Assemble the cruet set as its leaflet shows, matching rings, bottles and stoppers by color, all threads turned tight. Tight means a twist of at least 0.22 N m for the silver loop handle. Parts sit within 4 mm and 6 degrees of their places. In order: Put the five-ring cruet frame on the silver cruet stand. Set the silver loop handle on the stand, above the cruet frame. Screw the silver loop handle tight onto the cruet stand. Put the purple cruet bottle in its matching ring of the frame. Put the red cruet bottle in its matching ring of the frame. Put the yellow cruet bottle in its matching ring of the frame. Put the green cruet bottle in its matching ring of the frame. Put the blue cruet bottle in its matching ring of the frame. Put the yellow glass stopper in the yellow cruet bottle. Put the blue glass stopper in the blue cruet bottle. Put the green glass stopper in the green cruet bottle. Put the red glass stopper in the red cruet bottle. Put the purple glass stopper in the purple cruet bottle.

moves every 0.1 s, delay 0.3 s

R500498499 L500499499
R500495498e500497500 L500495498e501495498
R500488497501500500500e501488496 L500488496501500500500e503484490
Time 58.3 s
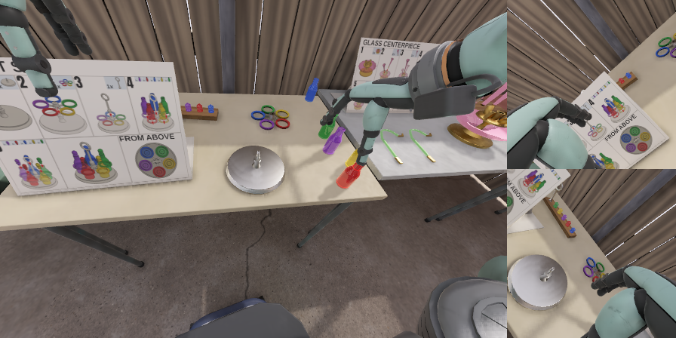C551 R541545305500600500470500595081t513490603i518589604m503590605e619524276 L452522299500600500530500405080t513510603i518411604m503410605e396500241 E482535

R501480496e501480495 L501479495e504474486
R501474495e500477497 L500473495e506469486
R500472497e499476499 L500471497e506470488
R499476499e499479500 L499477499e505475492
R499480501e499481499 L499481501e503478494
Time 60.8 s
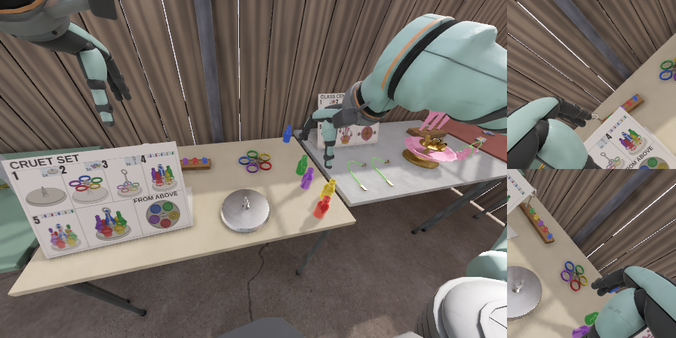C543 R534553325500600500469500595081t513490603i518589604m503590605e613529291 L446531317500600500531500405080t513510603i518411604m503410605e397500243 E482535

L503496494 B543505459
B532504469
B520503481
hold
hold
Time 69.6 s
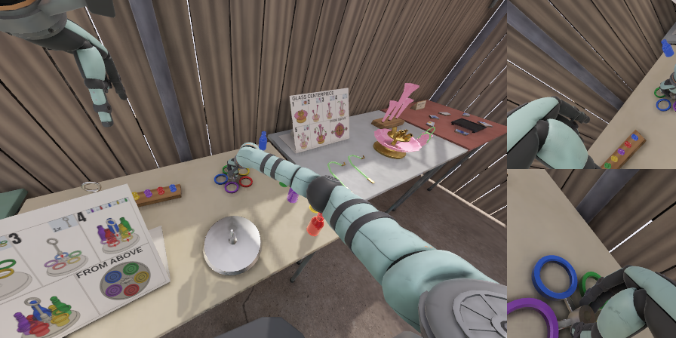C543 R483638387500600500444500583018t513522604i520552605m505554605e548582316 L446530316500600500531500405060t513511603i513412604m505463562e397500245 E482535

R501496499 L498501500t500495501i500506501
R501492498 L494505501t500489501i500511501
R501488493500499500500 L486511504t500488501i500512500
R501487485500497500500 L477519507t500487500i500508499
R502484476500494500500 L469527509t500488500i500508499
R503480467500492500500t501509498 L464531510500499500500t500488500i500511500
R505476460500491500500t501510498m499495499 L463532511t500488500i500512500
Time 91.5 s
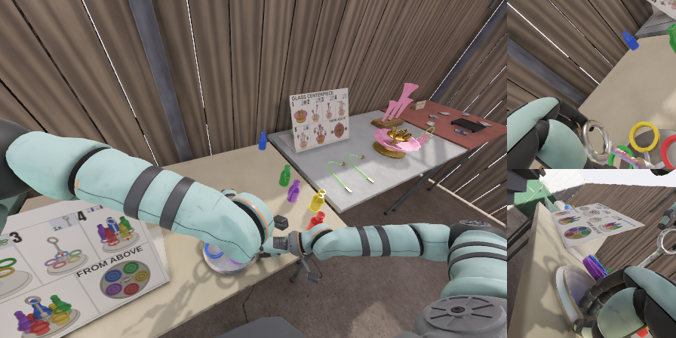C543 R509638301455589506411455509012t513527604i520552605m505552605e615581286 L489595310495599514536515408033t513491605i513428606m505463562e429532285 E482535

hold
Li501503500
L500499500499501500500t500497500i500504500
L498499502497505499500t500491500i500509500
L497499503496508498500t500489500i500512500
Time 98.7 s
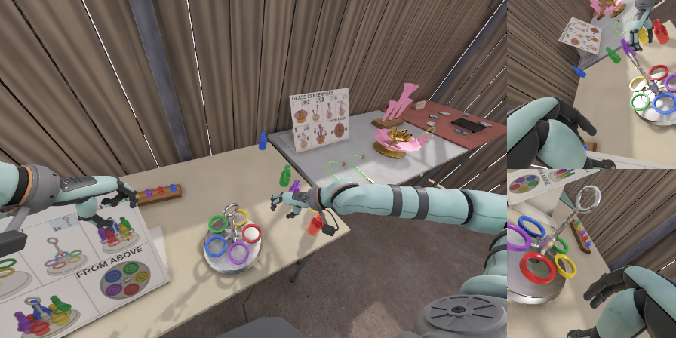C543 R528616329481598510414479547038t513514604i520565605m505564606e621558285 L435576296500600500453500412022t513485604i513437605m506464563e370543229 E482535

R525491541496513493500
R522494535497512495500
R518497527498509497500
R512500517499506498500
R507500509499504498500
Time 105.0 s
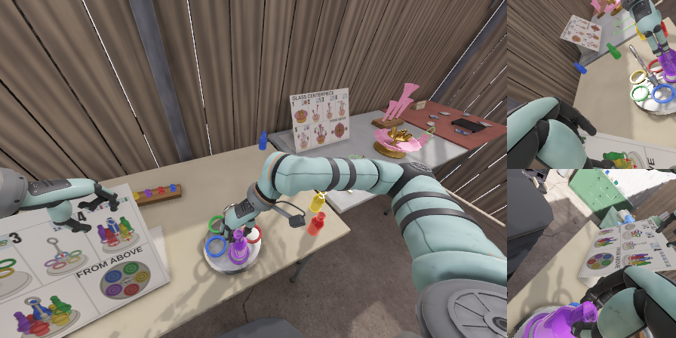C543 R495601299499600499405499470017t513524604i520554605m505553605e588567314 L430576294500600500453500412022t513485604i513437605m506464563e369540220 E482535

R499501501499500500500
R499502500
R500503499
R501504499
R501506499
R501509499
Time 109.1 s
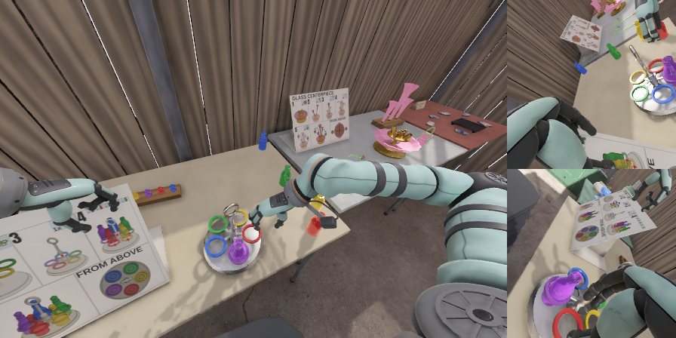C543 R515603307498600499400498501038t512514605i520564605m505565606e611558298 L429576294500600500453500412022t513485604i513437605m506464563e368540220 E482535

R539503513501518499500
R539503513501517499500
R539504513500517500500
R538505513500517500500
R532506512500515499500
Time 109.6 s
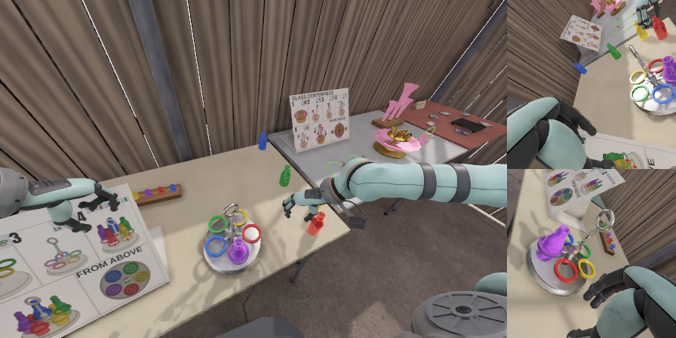C543 R538606317499600500406499535038t512514605i520564605m505565606e622538279 L429576294500600500453500412022t513485604i513437605m506464563e368540220 E482535

R526506510500512499500
R518505506500508499500
R511503504500505500500
R505501501
hold
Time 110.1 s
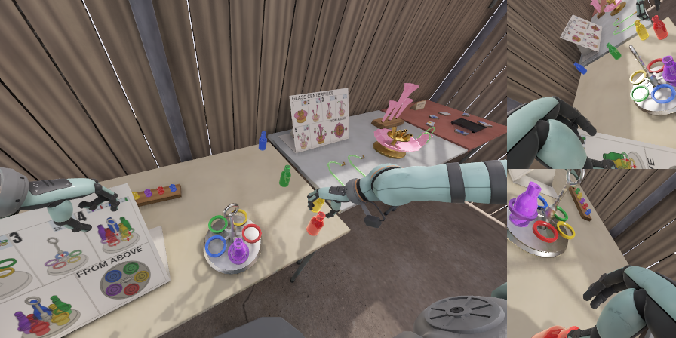C543 R556610324499600499420500560038t512514605i520564605m505565606e620523272 L429576294500600500453500412022t513485604i513437605m506464563e368540220 E482535

R500498499501500499500
hold
R500499498500500500500
hold
R500498499
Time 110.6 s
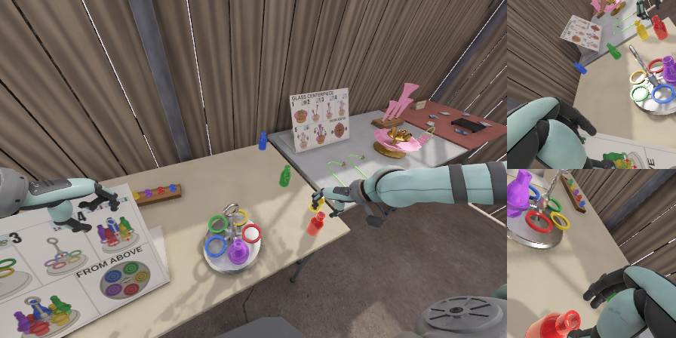C543 R559611325500600500423500564038t512514605i520564605m505565606e620522271 L429576294500600500453500412022t513485604i513437605m506464563e368540220 E482535

hold
hold
hold
hold
hold
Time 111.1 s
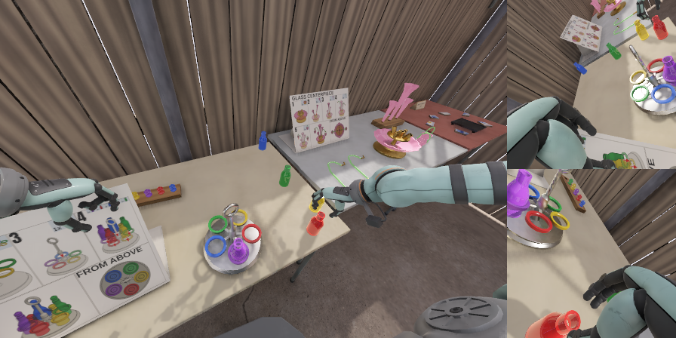C543 R559611325500600500423500564038t512514605i520564605m505565606e620522271 L429576294500600500453500412022t513485604i513437605m506464563e368540220 E482535

R499499498
hold
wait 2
R501503499
R502507500
R501511500
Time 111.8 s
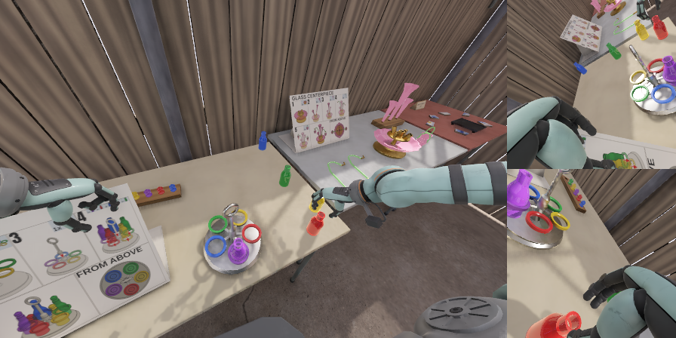C543 R559611325500600500423500564038t512514605i520564605m505565606e620522271 L429576294500600500453500412022t513485604i513437605m506464563e368540220 E482535

R500514499t500504500i500497500m500497500
R501513499t500506500i500495500m500495500
R501509499t500506500i500495500m500494500
R500504499501500499500t500505500i500495500m500494500
Rt500504500i500495500m500494500
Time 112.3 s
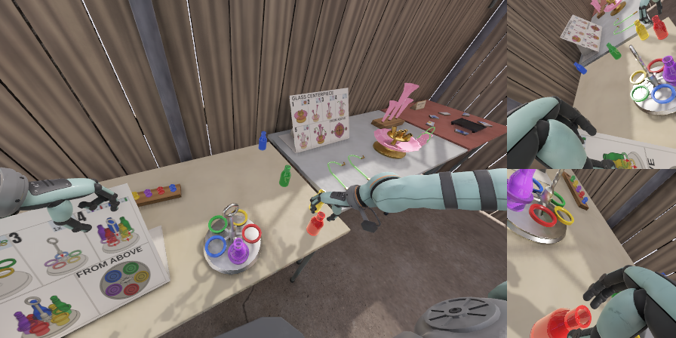C543 R559617325499600500423500564035t513516605i520563605m505563606e621527273 L429576294500600500453500412022t513485604i513437605m506464563e368540220 E482535

Rt500504500i500495500m501494500
Rt500504500i500495500m501494500
Rt500499500i500494500m500494500
Rt500504499i500498499m500498499
Rt501510498i499498499m499497498
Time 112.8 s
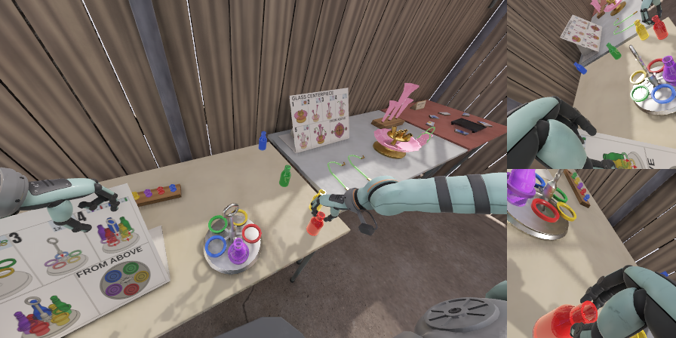C543 R559619325500600500423500564020t513522605i520556606m505554606e622530274 L429576294500600500453500412022t513485604i513437605m506464563e368540220 E482535

Rt502515496i499497498m500497497
Ri499495498m500495497
Rt501513496i499493498m500493497
hold
R499494499
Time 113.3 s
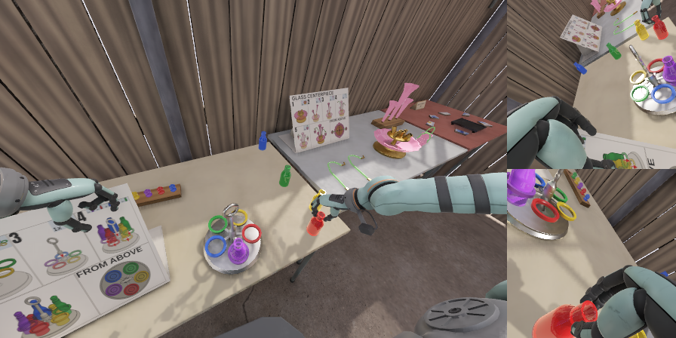C543 R559619325500600500423500564017t513524604i520555605m505553605e622530274 L429576294500600500453500412022t513485604i513437605m506464563e368540220 E482535

R498490499500501500500
R494489500500503500500
R488489502500506500500
R480488503500509500500
R473486505500512501500
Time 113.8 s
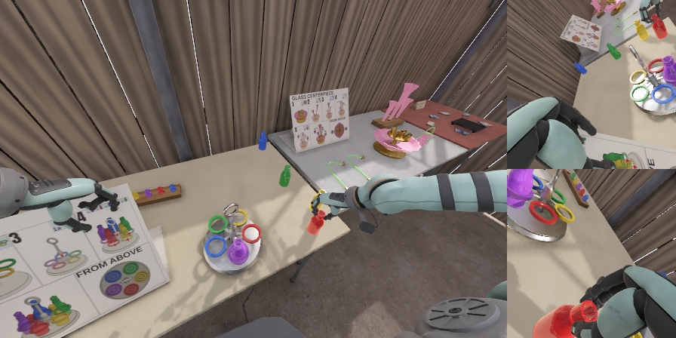C543 R558617325500600500424500565017t513524604i520554605m506553605e621529274 L429576294500600500453500412022t513485604i513437605m506464563e368540220 E482535

R468484506500515501500
R465482507500517500500
R464481506500518500500
R463481504501518500500e480542539
R462480501501517500500e468533544
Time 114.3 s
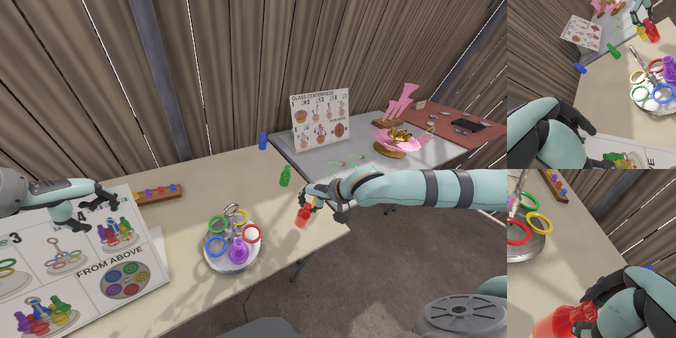C543 R545610328500600499440500580017t513524604i520554605m506553605e622538279 L429576294500600500453500412022t513485604i513437605m506464563e368540220 E482535

R462480498500517500500
R461483491500518500500
R461487485500518499500
R463493479500517499500
R467498475501516500500
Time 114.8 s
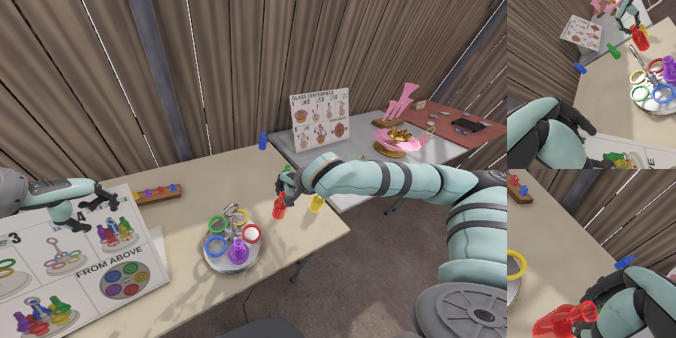C543 R524600329499600499469501595017t513524604i520554605m506553605e609558300 L429575294500600500453500412022t513485604i513437605m506464563e368540220 E482535

R474501475501513500500
R481503478501510500500
R488504483500507501500
R494503489500504501500
hold
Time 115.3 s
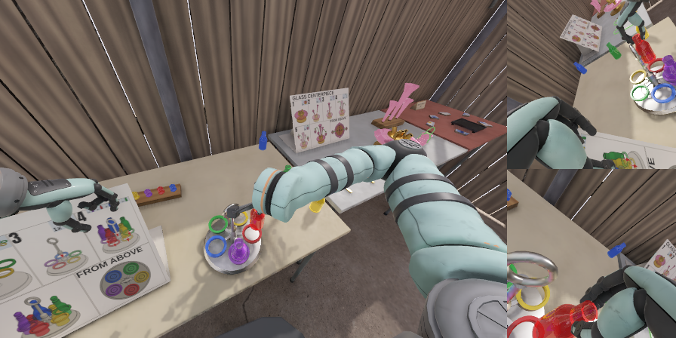C543 R507600317501600500497500600017t513524604i520554605m506553605e580556319 L430576294500600500453500412022t513485604i513437605m506464563e369540220 E482535

R500499498499501500500
hold
R501498499
hold
hold
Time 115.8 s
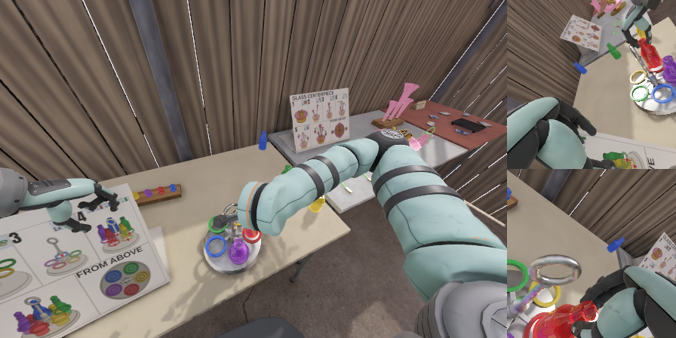C543 R504601313500600500502500600017t513524604i520554605m506553605e570552322 L430576294500600500453500412022t513485604i513437605m506464563e369540219 E482535

hold
R502498499
hold
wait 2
R501500499501500501500
R502501499502500501500
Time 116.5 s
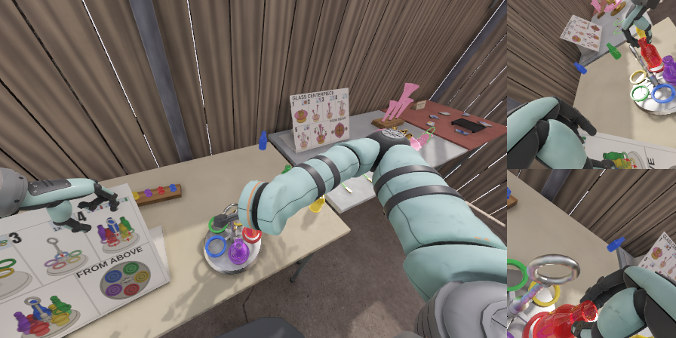C543 R504601313500600500502500600017t513524604i520554605m506553605e571552322 L430576294500600500453500412022t513485604i513437605m506464563e369540219 E482535

R502502499e500498500
R501503499e500497500
R500504499t500512497m500494498e500502500
R500506499e500507500
R501509499
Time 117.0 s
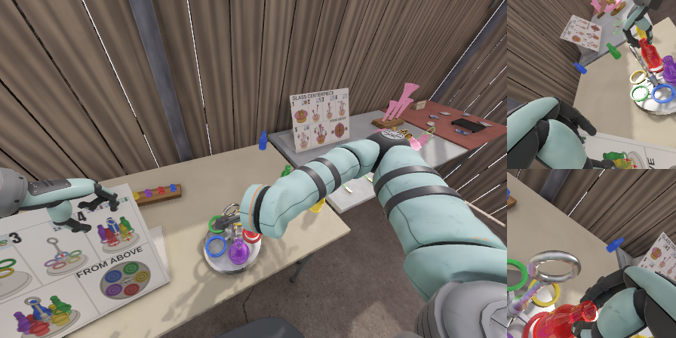C543 R504602313499600501502499600017t513524604i520554605m506553605e571552322 L430576294500600500453500412022t513485604i513437605m506464563e369540219 E482535

R501511499
R501514499
R501516499
R501515499
R500512499
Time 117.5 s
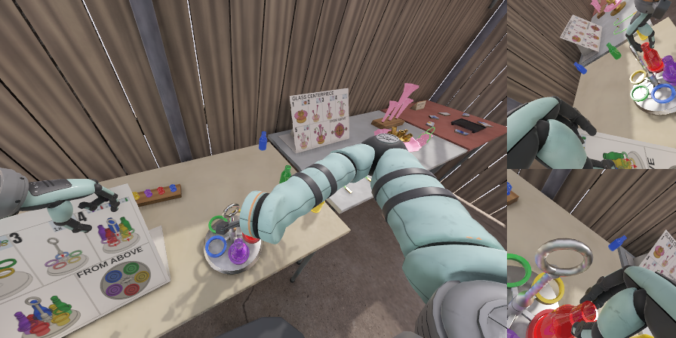C543 R504607314499600501502499600017t512524604i520554605m506553605e571555322 L430576294500600500453500412022t513485604i513437605m506464563e369540220 E482535

R500506499
hold
hold
Rt501510498i499495499m499495499
Rt500503500i500498500m500498500
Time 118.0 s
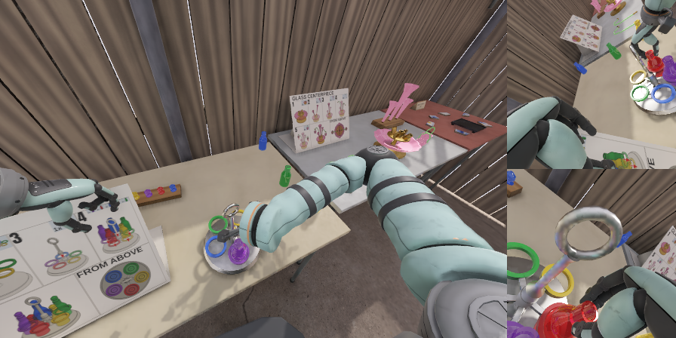C543 R504615314499600501502499600017t512524604i520554605m506553605e571562321 L430576294500600500453500412022t513485604i513437605m506464563e369540220 E482535

Rt500499500i500501500m500501500
Rt500499500i500501500
Rt500498500i500502500m500502500
Rt500498500i500503500m500503500
Rt500494500i500506500m500508500
Rt500493500i500508500m500510500
Rt501494500
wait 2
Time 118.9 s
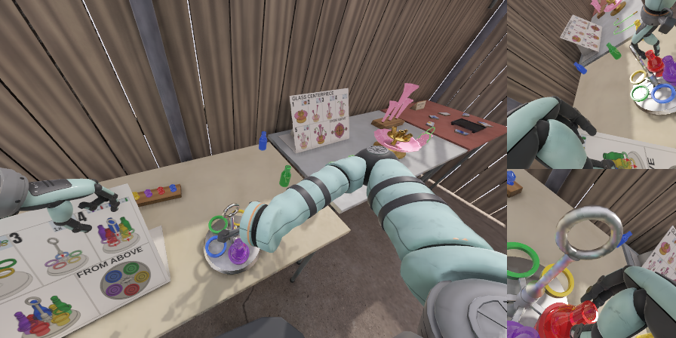C543 R504615314499600501502499600026t512520605i520558606m506557606e571562321 L430576294500600500453500412022t513485604i513437605m506464563e369540220 E482535

hold
R501498499
R501493499
R501487499
R502484500
R504483503
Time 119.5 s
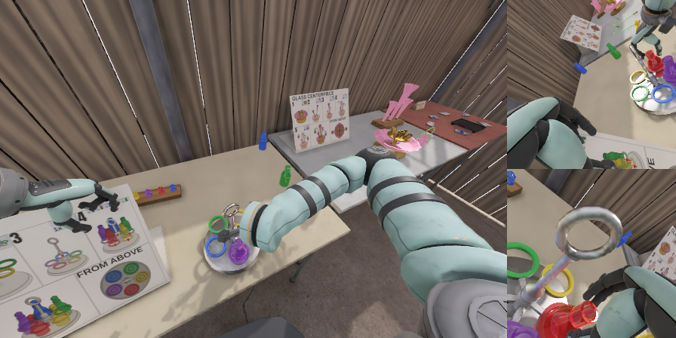C543 R504615314499600501502499600038t513514605i520565606m506565606e571562321 L430576294500600500453500412022t513485604i513437605m506464563e369540220 E482535

R510483511e519495496
R519484519500499500500
R529488524500498500500
R537492527500497500500
R542498526500495500500
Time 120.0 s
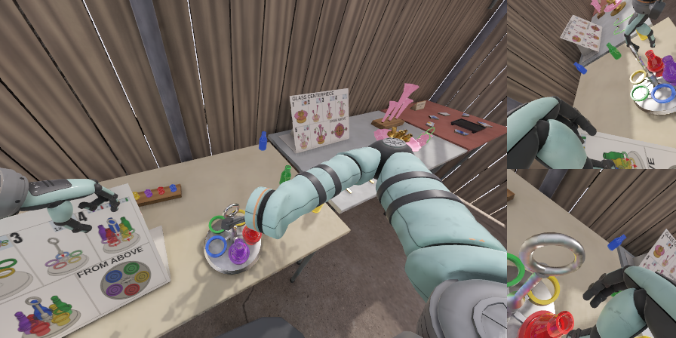C543 R507606317499600501502499600038t513514605i520565606m506565606e575556321 L430576294500600500453500412022t513485604i513437605m506464563e369540220 E482535

R545502524500494500500
R546504521500493500500
R546505519501492500500
R546505518501492500500
R546505518500493500500
